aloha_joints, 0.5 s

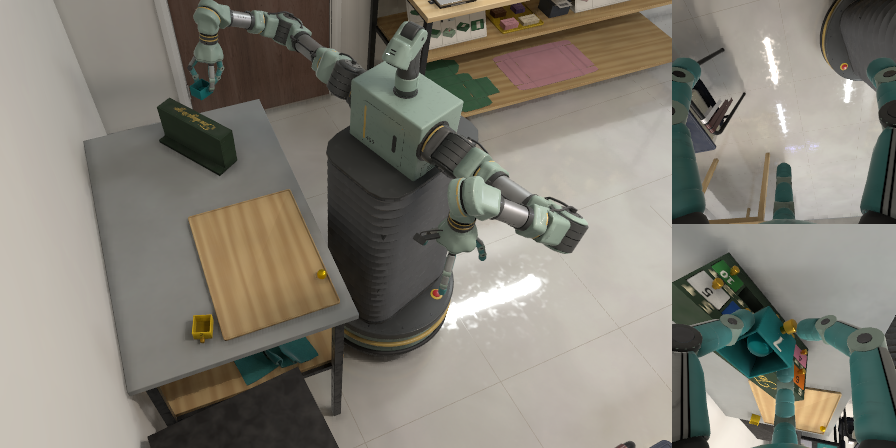R joints 120 105 -93 95 -138 131 -4, 279 -644 186, 22 5 -97, -59 80 -10, 45, tips 0 -37 147, 19 11 144, -27 17 147. L joints 147 79 -110 116 -134 161 -119, 300 426 310, 0 0 -100, 0 -100 0, 142, tips 0 82 147, 71 -41 147, -71 -41 147. Torso joints 286. Base. Camera 1040 835 1467, -42 -46 -79, -74 67 1
[2.567, 1.378, -1.914, 2.032, -2.335, 2.804, -2.074, 1.00, 0.000, 0.082, 0.147, 0.071, -0.041, 0.147, -0.071, -0.041, 0.147, 2.088, 1.832, -1.621, 1.657, -2.410, 2.287, -0.074, 0.31, 0.000, -0.037, 0.147, 0.019, 0.011, 0.144, -0.027, 0.017, 0.147, 0.286, 0.000, 0.000, 0.000]

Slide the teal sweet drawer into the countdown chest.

[2.564, 1.378, -1.912, 2.031, -2.336, 2.805, -2.075, 1.00, 0.000, 0.082, 0.147, 0.071, -0.041, 0.147, -0.071, -0.041, 0.147, 2.278, 1.897, -2.105, 1.597, -2.254, 1.836, 0.030, 0.21, 0.000, -0.030, 0.145, 0.018, 0.011, 0.143, -0.021, 0.008, 0.144, 0.286, 0.000, 0.000, 0.000]
